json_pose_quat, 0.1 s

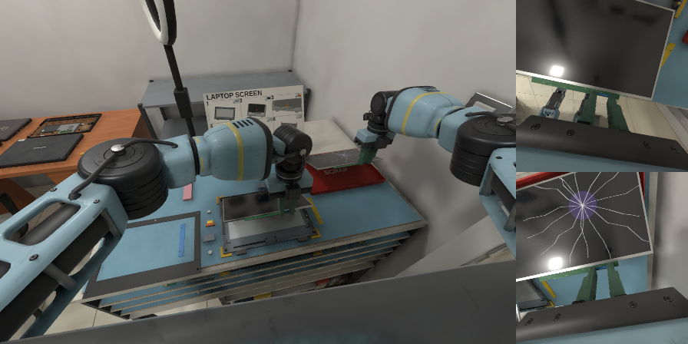R 571 -470 119, -11 0 -99, 7 -100 -1, 19. L 400 -135 124, -19 -1 -98, 6 -100 0, 19. Base. Head -8 45. Camera 103 -12 588, 70 -10 -71, -14 -99 0
{"right": {"position": [0.571, -0.470, 0.119], "rotation": [0.002, -0.998, -0.037, 0.056], "gripper": 0.019}, "left": {"position": [0.400, -0.135, 0.124], "rotation": [0.002, 0.995, 0.031, -0.094], "gripper": 0.019}, "base": [0.000, 0.000, 0.000], "head": [-0.140, 0.784]}

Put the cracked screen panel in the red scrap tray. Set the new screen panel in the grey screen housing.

{"right": {"position": [0.571, -0.463, 0.108], "rotation": [0.006, -0.998, -0.033, 0.055], "gripper": 0.000}, "left": {"position": [0.402, -0.133, 0.112], "rotation": [0.000, 0.995, 0.031, -0.092], "gripper": 0.000}, "head": [-0.143, 0.785]}
